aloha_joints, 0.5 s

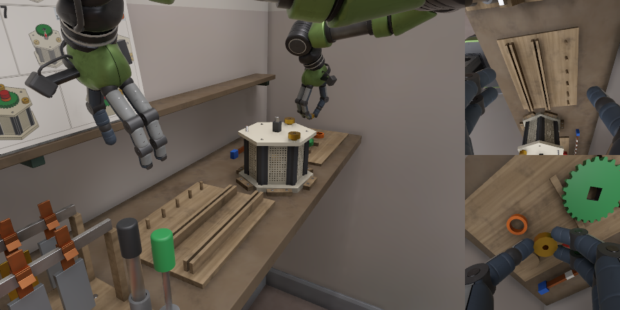R joints 0 8 71 -36 -95 -62, 484 -286 95, 5 0 -100, 43 90 2, 18, tips 0 -17 145, 12 18 146, -12 18 147. L joints 36 4 94 35 -76 138, 474 402 202, -3 -21 -98, 99 -14 0, 99, tips 0 59 146, 12 -58 147, -12 -57 147. Torso joints 842. Base. Camera 102 666 351, 55 -75 -36, -81 -58 -3
[0.624, 0.063, 1.644, 0.619, -1.322, 2.415, 0.79, 0.000, 0.059, 0.146, 0.012, -0.058, 0.147, -0.012, -0.057, 0.147, 0.005, 0.143, 1.247, -0.621, -1.660, -1.077, 0.14, 0.000, -0.017, 0.145, 0.012, 0.018, 0.146, -0.012, 0.018, 0.147, 0.842, 0.000, 0.000, 0.000]

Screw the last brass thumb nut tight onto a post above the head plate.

[0.624, 0.064, 1.642, 0.619, -1.321, 2.414, 0.79, 0.000, 0.059, 0.146, 0.012, -0.058, 0.147, -0.012, -0.058, 0.147, -0.330, 0.033, 1.522, -0.652, -1.389, -1.693, 0.03, 0.000, -0.009, 0.142, 0.012, 0.013, 0.144, -0.012, 0.010, 0.144, 0.842, 0.000, 0.000, 0.000]
